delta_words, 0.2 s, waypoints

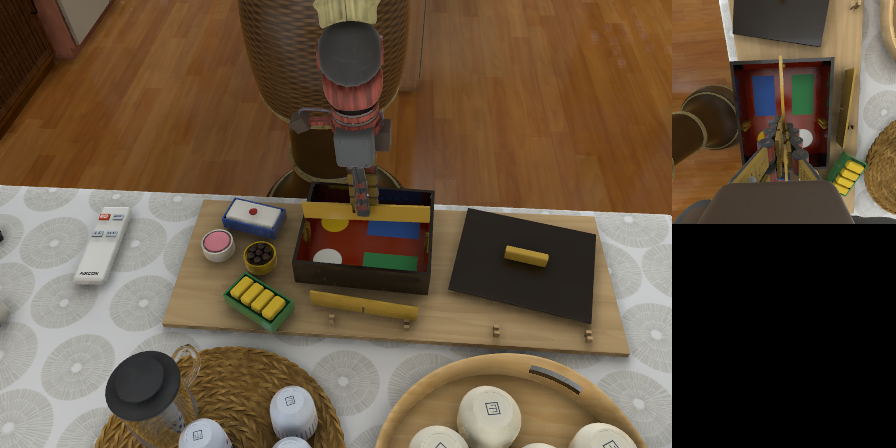R 16 672 615, 6 100 0, -14 1 -99, 3. Camera 792, -3 76 65, 100 4 0

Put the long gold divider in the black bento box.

R right 0 close 2
